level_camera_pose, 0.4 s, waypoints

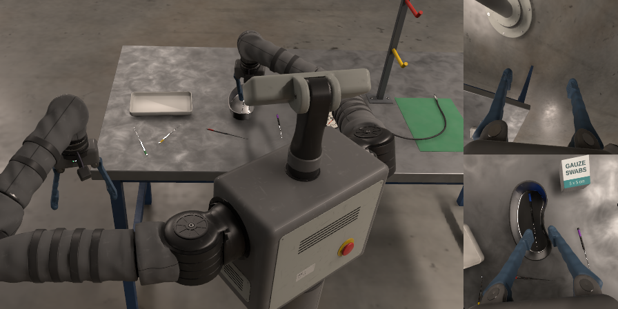R 104 1025 1548, 5 95 30, 99 -1 -12, 34. L -320 913 909, 0 100 0, -96 0 -28, 124. Camera 1090, 3 64 77, 100 -4 0
R526756637505595530599499488034 L420728477500600500404500472124

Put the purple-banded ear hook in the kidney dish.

R548760629502600505600498503034
